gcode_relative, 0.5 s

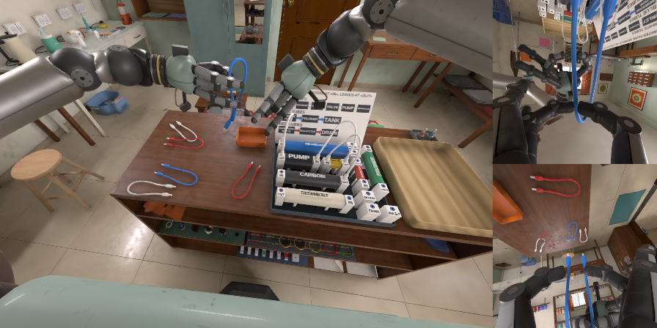R 567 1 1182, -5 65 -75, -98 9 15, 24, tips 0 -22 129, 23 96 134, 0 20 130, -23 101 130. L 563 82 1267, 23 -96 -17, 97 23 -1, 2, tips 0 12 130, 23 -77 145, 0 -7 131, -23 -78 145. Base. Head 6 50. Camera 132 8 1475, 63 6 -77, 10 -100 0

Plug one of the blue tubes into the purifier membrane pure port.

T1 G91 G1 X19.2 Y2.6 Z0.4 A-0.3 B-0.1 C11.3 S24.4
T2 G91 G1 X0.1 Y1.3 Z0.1 A0.0 B0.0 C0.0 S0.0
